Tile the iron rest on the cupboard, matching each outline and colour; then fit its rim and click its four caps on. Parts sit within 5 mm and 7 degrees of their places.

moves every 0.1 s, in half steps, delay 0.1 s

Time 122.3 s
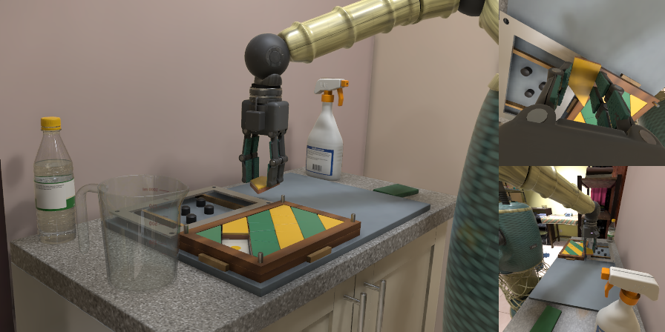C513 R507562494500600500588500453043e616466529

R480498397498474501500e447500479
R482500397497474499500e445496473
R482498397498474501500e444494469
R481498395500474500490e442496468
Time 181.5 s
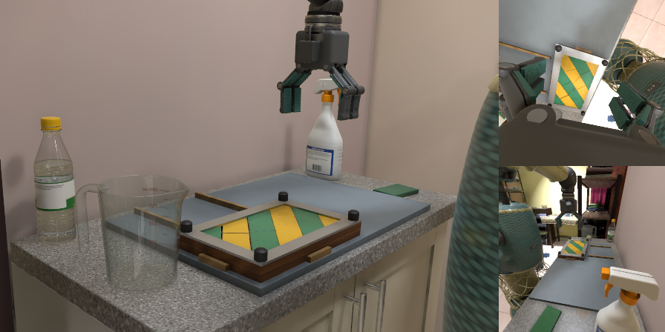C513 R531529478500600500576500435112e643450519

hold
hold
hold
hold
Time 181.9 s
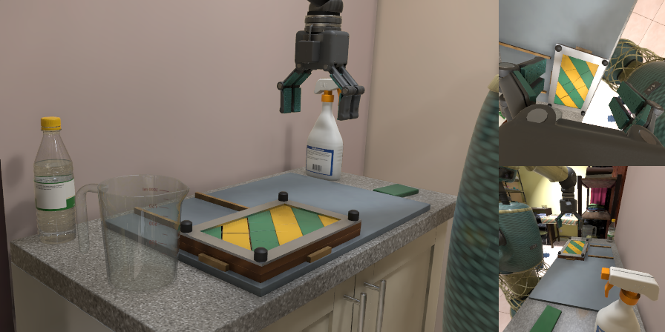C513 R531529478500600500576500435112e643450519

done
